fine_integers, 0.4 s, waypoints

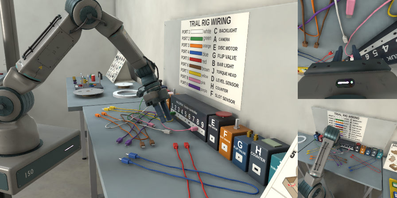R 494 343 909, 47 -15 -87, 32 95 1, 30. Base. Camera 768 -618 1237, -33 91 -24, 94 34 0
49443,34266,90883,4336,25906,-1032,2984,0,0,0

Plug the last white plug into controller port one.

49461,34129,90231,4365,25900,-1050,2984,-1,0,1
